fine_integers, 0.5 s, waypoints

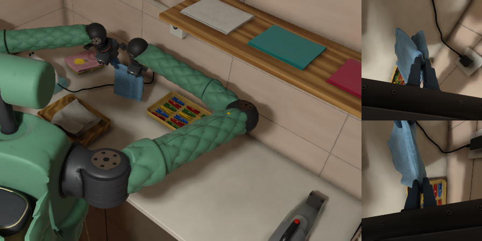R 835 -113 222, 44 10 -89, 88 -23 41, 7. L 861 -5 222, 34 -30 -89, 89 -22 41, 7. Base. Camera -601 -528 1340, 73 11 -68, 22 -97 8
83485,-11253,22192,22296,18078,6116,705,86054,-451,22165,21500,16000,1267,662,0,0,0

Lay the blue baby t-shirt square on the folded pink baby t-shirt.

95574,2428,22121,22725,14138,6407,558,100918,12130,22042,22317,12065,1464,634,-2,0,1
